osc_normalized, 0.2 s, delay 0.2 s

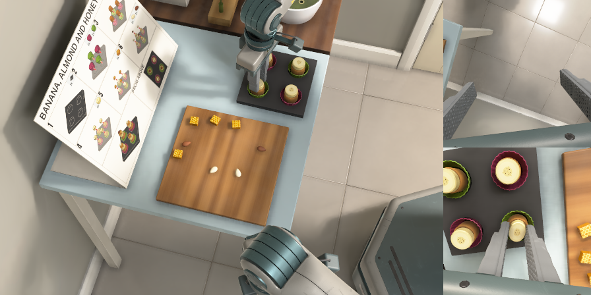R 521 -479 51, 0 0 -100, 74 67 0, 24. L 688 78 260, 0 0 -100, 0 100 0, 128. Base. Camera 802 283 1307, -10 -44 -89, -96 27 -2

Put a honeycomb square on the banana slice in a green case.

[-0.003, -0.003, 0.047, 0.000, 0.000, 0.000, 0.38, 0.000, 0.000, 0.000, 0.000, 0.000, 0.000, -1.00, 0.000, 0.000, 0.000]
